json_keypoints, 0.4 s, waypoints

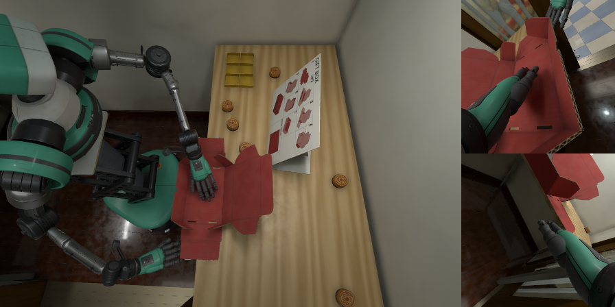R 323 -438 712, 22 -10 -97, 86 49 15, 28, tips 55 104 75, 27 143 97, 5 150 106, -18 145 98, -40 123 85. L 464 -118 769, 6 1 -100, -28 96 0, 30, tips 56 -104 75, 27 -143 96, 4 -154 101, -18 -145 98, -40 -122 85. Base. Camera 622 -431 1758, -3 40 -92, 100 -1 -3
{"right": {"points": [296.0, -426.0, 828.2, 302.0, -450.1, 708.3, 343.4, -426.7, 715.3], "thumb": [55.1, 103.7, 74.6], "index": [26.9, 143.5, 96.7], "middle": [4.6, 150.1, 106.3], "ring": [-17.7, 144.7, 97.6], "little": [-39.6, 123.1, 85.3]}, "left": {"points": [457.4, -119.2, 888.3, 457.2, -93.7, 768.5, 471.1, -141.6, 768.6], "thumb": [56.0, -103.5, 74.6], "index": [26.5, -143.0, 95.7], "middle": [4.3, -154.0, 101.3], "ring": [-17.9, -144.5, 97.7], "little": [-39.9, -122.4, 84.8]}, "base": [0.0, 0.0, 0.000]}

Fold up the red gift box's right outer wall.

{"right": {"points": [307.9, -428.5, 874.1, 313.6, -453.2, 754.3, 355.7, -429.5, 761.4], "thumb": [55.2, 103.6, 74.6], "index": [26.8, 143.4, 96.7], "middle": [4.8, 154.0, 101.3], "ring": [-17.7, 144.8, 97.5], "little": [-39.7, 122.5, 85.3]}, "left": {"points": [459.3, -120.2, 876.3, 457.8, -94.1, 757.9, 467.7, -127.6, 755.6], "index": [26.6, -143.1, 97.3], "middle": [5.5, -127.3, 122.9], "ring": [-17.8, -144.7, 97.5]}, "base": [0.1, -0.1, 0.000]}
